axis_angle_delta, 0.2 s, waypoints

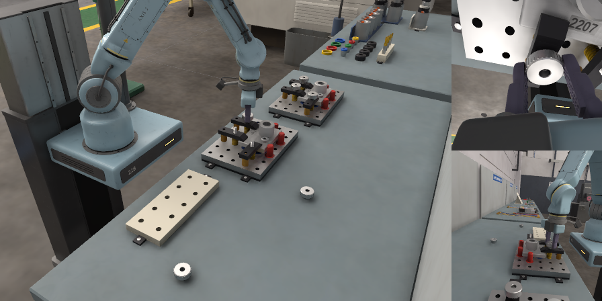R 385 294 92, 0 0 -100, 45 -90 0, 35. Base. Camera 871 -672 667, -42 72 -56, 86 51 0

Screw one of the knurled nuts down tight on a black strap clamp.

position: 1.1 0.3 0.0; rotation: 0.02 -0.01 -1.00 27.8; gripper: 0.0
base: 0.0 0.0 0.0
